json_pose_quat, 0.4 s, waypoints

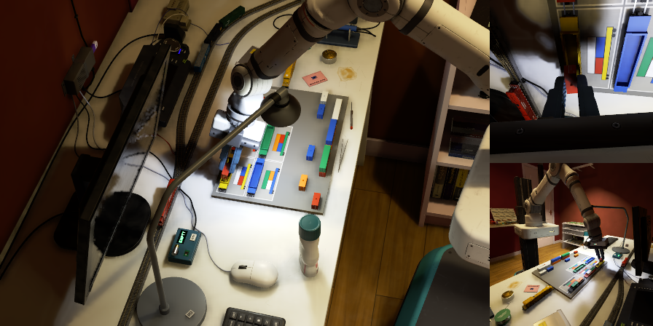R 675 155 53, 13 35 -93, -96 -20 -21, 14. Base. Camera 68 1209 1421, 31 -59 -75, -90 -43 -4
{"arm": {"position": [0.675, 0.155, 0.053], "rotation": [0.182, -0.773, 0.605, 0.056], "gripper": 0.014}, "base": [0.000, 0.000, 0.000]}

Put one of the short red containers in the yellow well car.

{"arm": {"position": [0.673, 0.155, 0.046], "rotation": [0.178, -0.773, 0.606, 0.057], "gripper": 0.011}}
